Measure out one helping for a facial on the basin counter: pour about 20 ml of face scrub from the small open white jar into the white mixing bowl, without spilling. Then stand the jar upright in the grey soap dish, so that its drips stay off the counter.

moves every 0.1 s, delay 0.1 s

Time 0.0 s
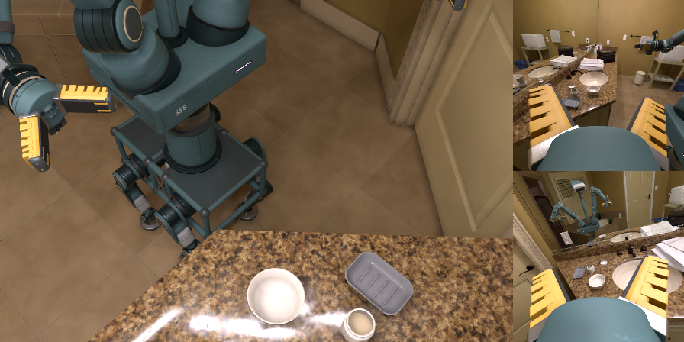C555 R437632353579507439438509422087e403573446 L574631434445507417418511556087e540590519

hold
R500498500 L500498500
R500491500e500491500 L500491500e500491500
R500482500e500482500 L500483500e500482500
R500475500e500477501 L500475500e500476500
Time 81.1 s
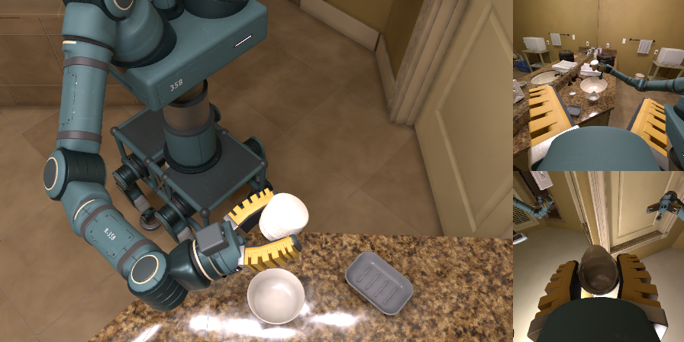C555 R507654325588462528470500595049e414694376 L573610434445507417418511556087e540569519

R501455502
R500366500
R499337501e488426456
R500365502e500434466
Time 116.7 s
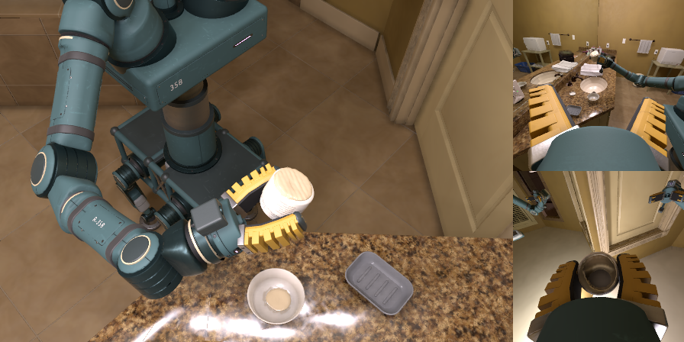C555 R508624326588463529469500595049e413677367 L573610435445507417418511556087e539568519

R499643496e504573538
R499661497e513566541
R501619501e515540528
R501509503
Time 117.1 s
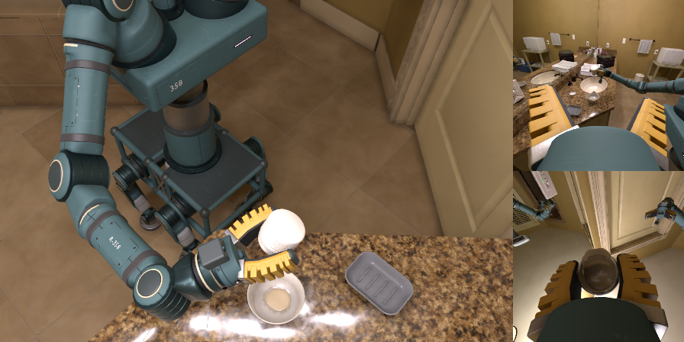C555 R507672325588462528469499595049e417701381 L574610434445507417418511556087e540568519

R501396500
R499343500
R499340502e496423459
R501427502e503468484
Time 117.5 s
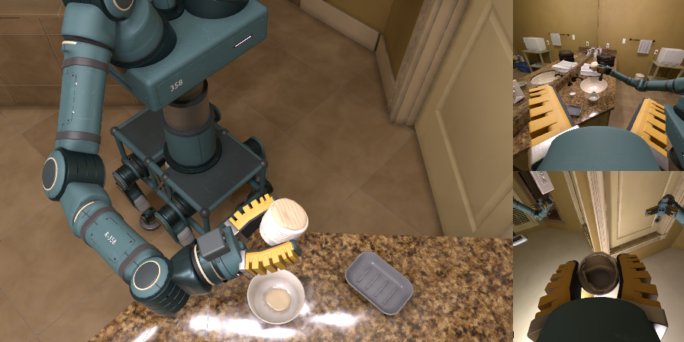C555 R508641325588463529469500595049e412686371 L573610434445507417418511556087e539569519

R501550501
R499639496
R499658497
R501630501
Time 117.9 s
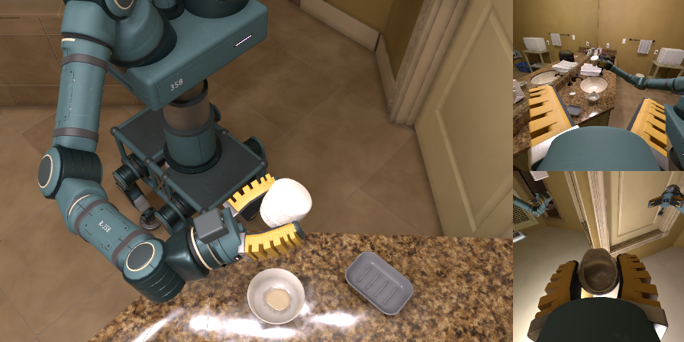C555 R508646326588462528469500595049e413690374 L574610434445507417417511556087e540569519

R501518503
R500404500
R499344500
R500336501e495422458
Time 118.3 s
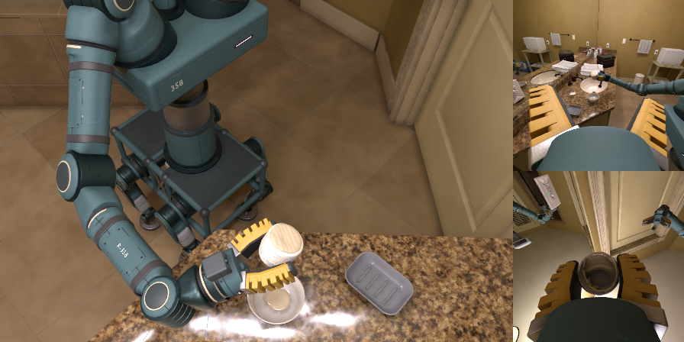C555 R508652325588463529469500595049e412687372 L574610434445507417418511556087e540568519

R501412502e503460479
R501539501e503527513
R498633496e503570536
R499659496
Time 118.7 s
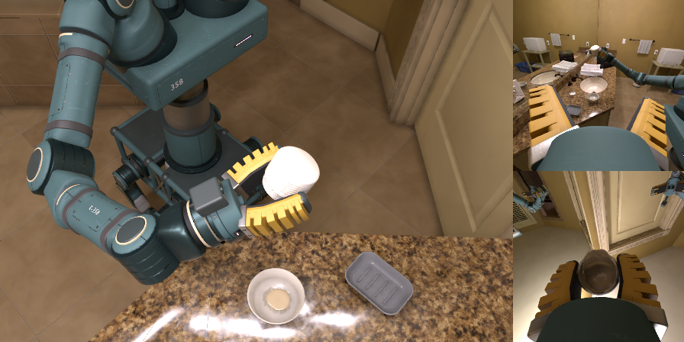C555 R508628327589464529469500595049e413681369 L574610435445507417418511556087e540569519

R501640501
R502532504
R500416501
R499347499e483438460
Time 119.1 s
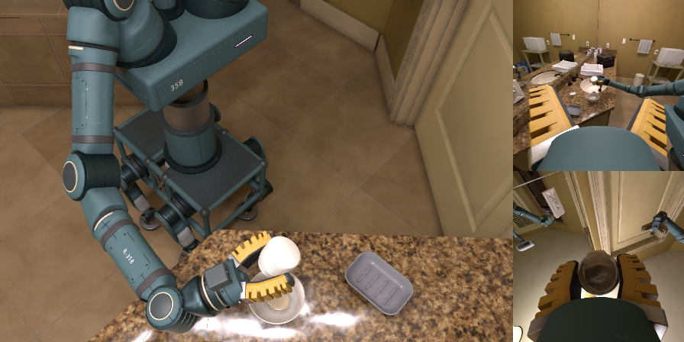C555 R508675326588461528469499595049e416701381 L574610434445507417417511556087e539569519

R499334501e495423458
R501402502e502454477
R501523501e502517508
R499626497e502567533
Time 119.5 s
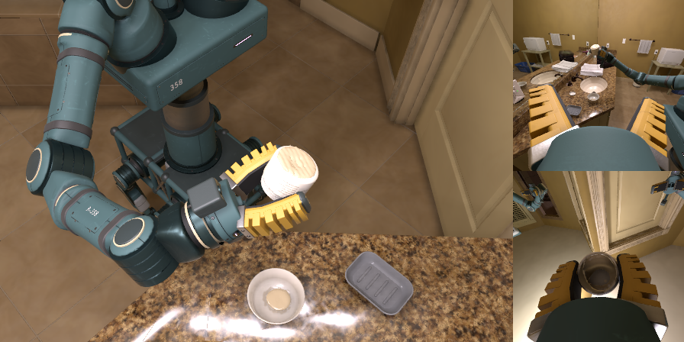C555 R508618326588464530469501595049e413675366 L574610435445507417418511556087e540568519

R499658496e510570541
R500647500e517550535
R501541503e505512509
R501426501e489474481
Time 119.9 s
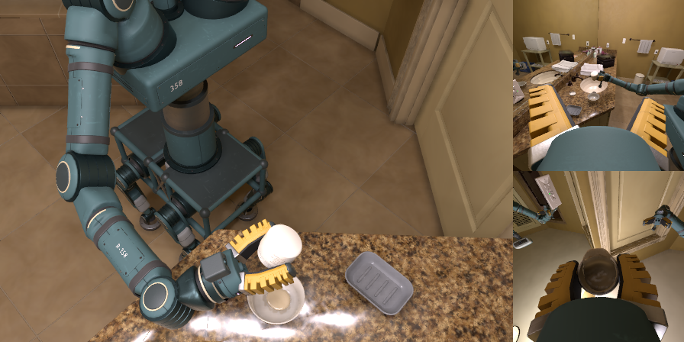C555 R507674325588461528469500595049e416700381 L574610434445507417418511556087e539568519

R500392501
R499439503
hold
hold
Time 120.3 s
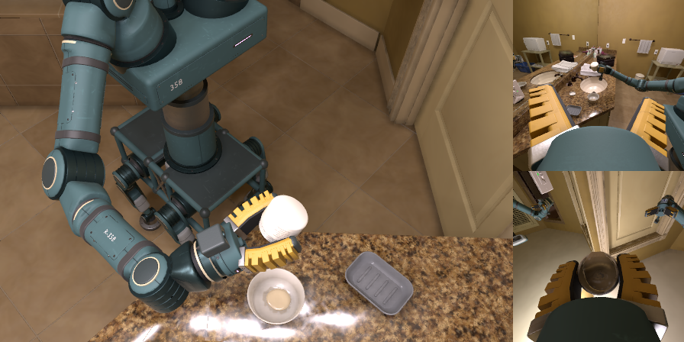C555 R508648326588463529469500595049e412690374 L573610435445507417418511556087e539569519

R500500499
hold
hold
R500563498
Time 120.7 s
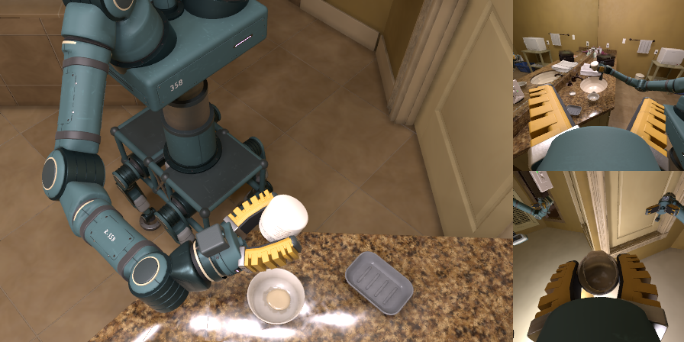C555 R508648326588462529469500595049e413690374 L573610435445507417418511556087e539569519

R500623498
R500570500
R501448501e494483488
R500359501e485447465
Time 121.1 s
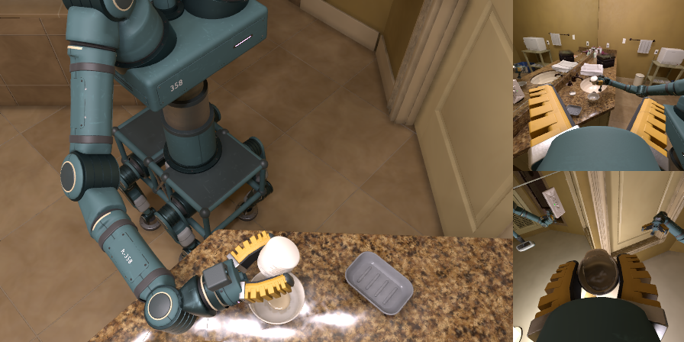C555 R508677325588461528469499595049e416701381 L574610434445507417417510556087e539569519

R499337503e489425457
R500374501e498437468
R501494500e503502500
R500606498e506561530
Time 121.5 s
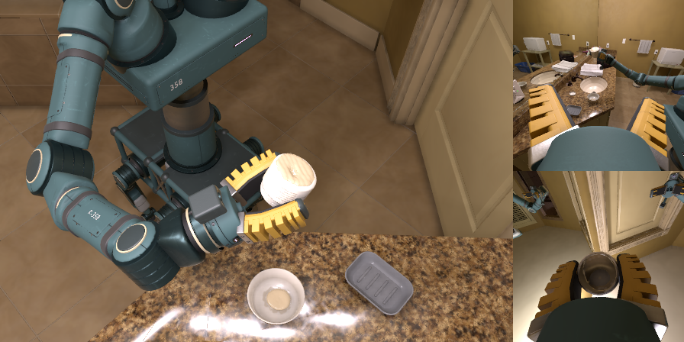C555 R508620326588464529469500595049e412675366 L574610435445507417418511556087e540568519

R499658497e512577544
R500657499
R501568503
R501444502
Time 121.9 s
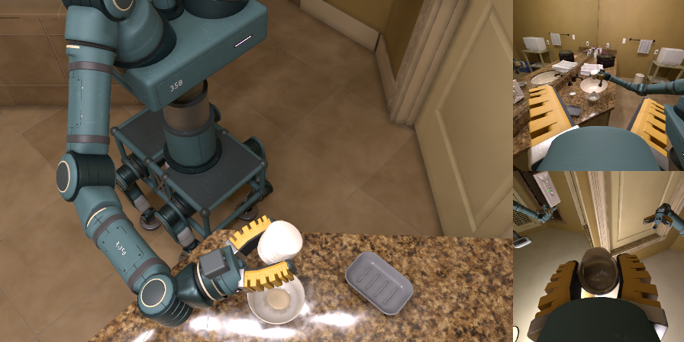C555 R507672325588461528469500595049e417700381 L574610434445507417418511556087e540568519

R500359500
R499336501e488424455
R501372502e498436467
R501488501e502499499
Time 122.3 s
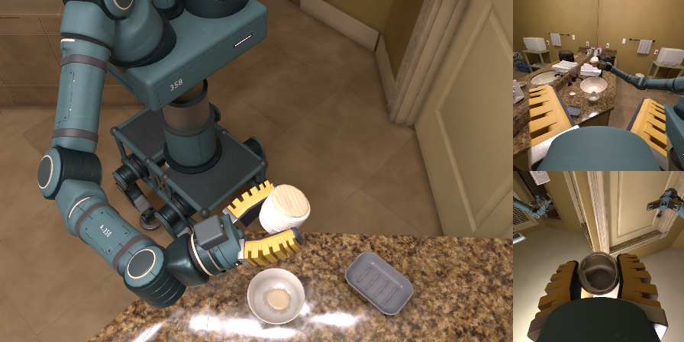C555 R507625326588463529469501595049e413676367 L573610435445507417418511556087e540568519

R499598498e502554527
R498656496
R500658498
R502577503
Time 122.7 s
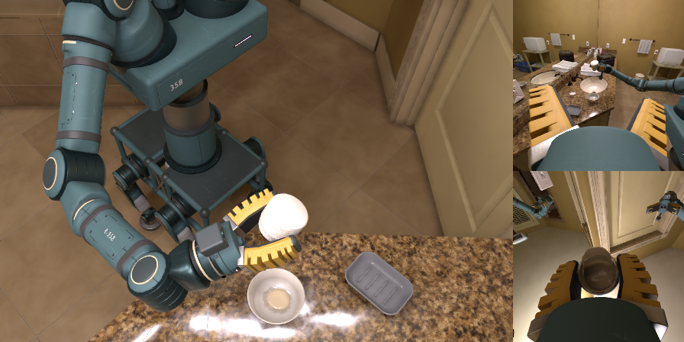C555 R507655325588462528470500595049e414694376 L573610434445507417418511556087e540568519

R501455503
R500365500e483448465
R499340500e489428458
R500362501e500433465
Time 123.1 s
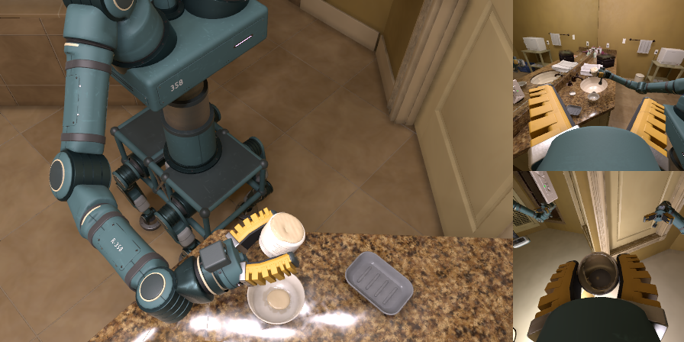C555 R508651325588463529469500595049e413691375 L574610434445507417418511556087e540568519

R501474501e502491495
R500590499e502550525
R498653497
R500660498
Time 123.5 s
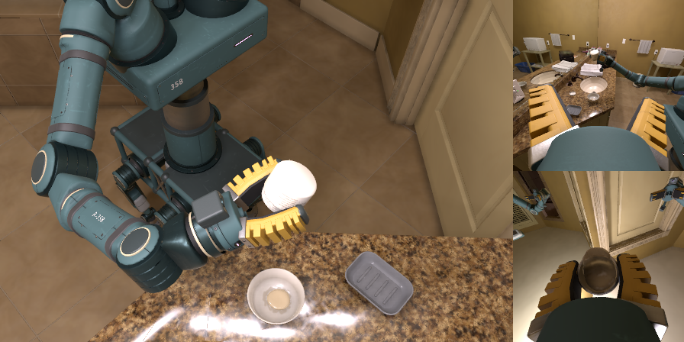C555 R508636326588463528469500595049e413685371 L574610435445507417417511555087e540568519

R501589502
R501467503
R500372500
R499339501e488429457
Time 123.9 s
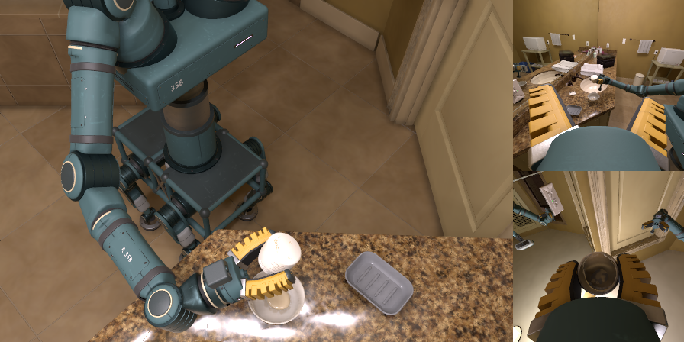C555 R508669325588461528469500595049e415698379 L574610434445507417418510556087e540568519

R500355502e500430463
R501460501e503485492
R500580499e502546522
R499651496e506575540
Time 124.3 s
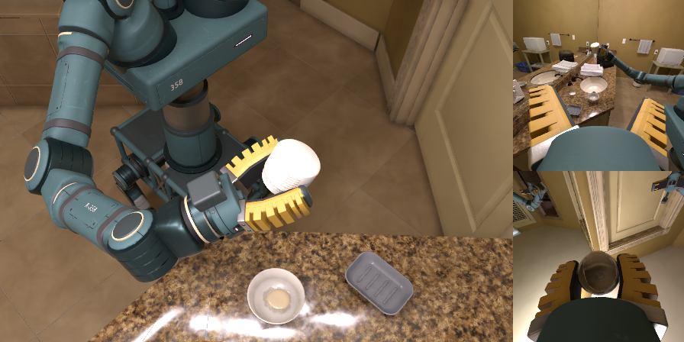C555 R508620327589464529469501595049e413676367 L574610435445507417418511556087e540568519

R500657498e515561539
R501600502
R501484503
R500379500
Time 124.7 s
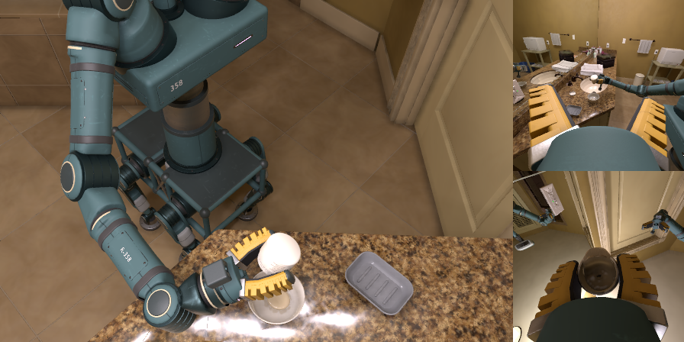C555 R508677326588461528469499595049e417701382 L574610434445507417418511556087e539569519

R499339501e485429457
R500350502e498427462
R501447501e503478488
R500572500e502542520
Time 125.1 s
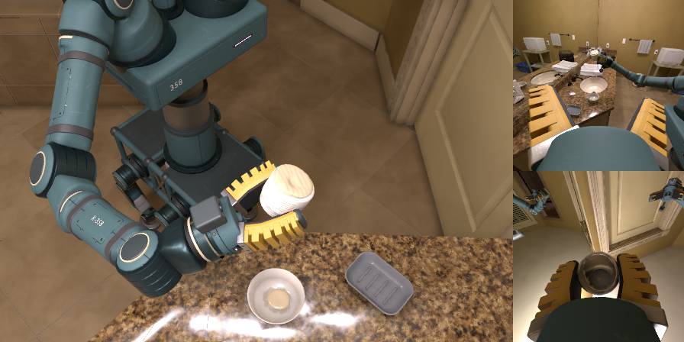C555 R508622326588463529469500595049e413677367 L573610435445507417418511556087e539568519

R498646497e505573539
R500657498e514562539
R501608502e514536525
R501491502
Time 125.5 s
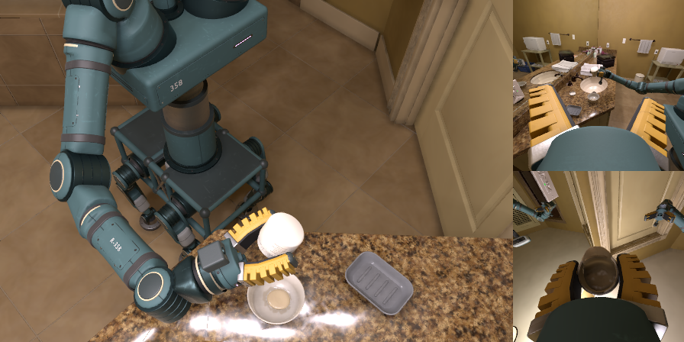C555 R507667325588461528469500595049e415698379 L573610434445507417418511556087e540568519

R500388500
R499341500
R500341502e496423460
R501434502e504472485
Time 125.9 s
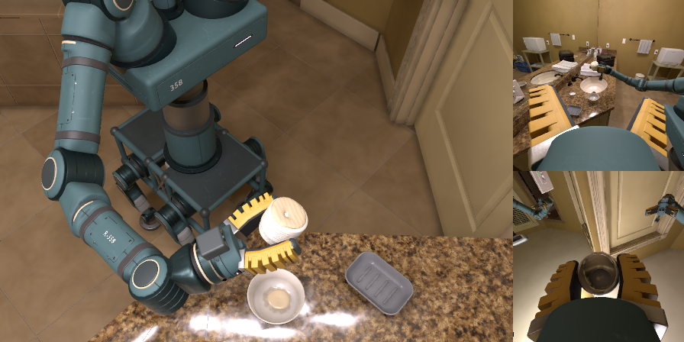C555 R507640325588463529469500595049e412686371 L573610434445507417418511556087e539568519

R501559500e504537518
R499644496e504574538
R499659497e512565540
R500623502e514541529
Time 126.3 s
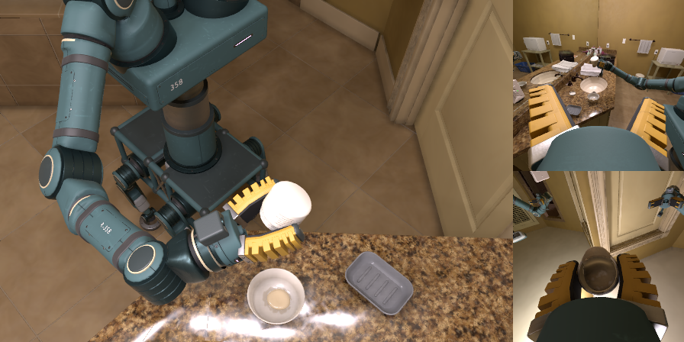C555 R508647325588462528469500595049e413691374 L574610434445507417418511556087e540569519

R501504503e500500501
R501406501e487466476
R499402501
R500457502
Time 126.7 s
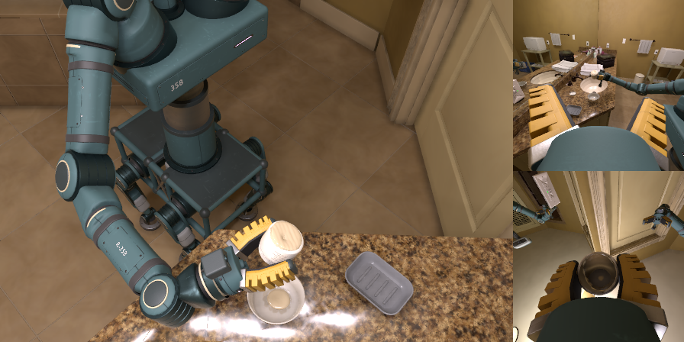C555 R508658326588462529469500595049e414695377 L574610434445507417418511556087e540568519

hold
hold
hold
hold
